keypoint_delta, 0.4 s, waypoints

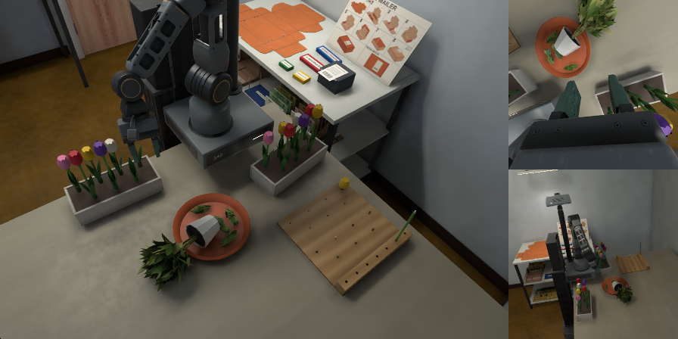R -259 751 668, 15 91 -38, -93 0 -38, 47. Base. Camera 1058, 4 77 64, 100 -5 0

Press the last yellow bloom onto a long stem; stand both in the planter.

R633537469524496534548497495 B500500500
